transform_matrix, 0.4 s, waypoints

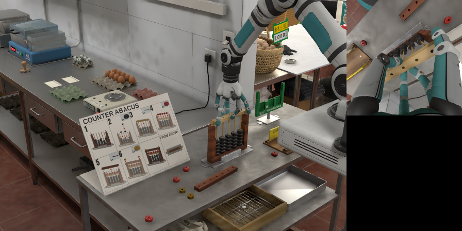R 626 -36 195, 0 0 -100, 100 4 0, 21, tips 0 -20 146, 89 -29 145, 12 14 145, -11 14 145, -90 -29 145. Base. Camera -635 1212 987, 73 -55 -41, -61 -79 0
matrix: -0.041 0.999 -0.004 0.626 0.999 0.041 0.003 -0.036 0.003 -0.003 -1.000 0.195; gripper: 0.021; thumb: 0.000 -0.020 0.146; index: 0.089 -0.029 0.145; middle: 0.012 0.014 0.145; ring: -0.011 0.014 0.145; little: -0.090 -0.029 0.145
base: 0.000 0.000 0.000

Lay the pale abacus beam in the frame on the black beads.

matrix: -0.040 0.999 -0.002 0.626 0.999 0.040 0.003 -0.036 0.003 -0.002 -1.000 0.191; gripper: 0.006; thumb: 0.000 0.002 0.131; middle: 0.016 0.001 0.140; ring: -0.016 -0.003 0.139; little: -0.089 -0.028 0.145
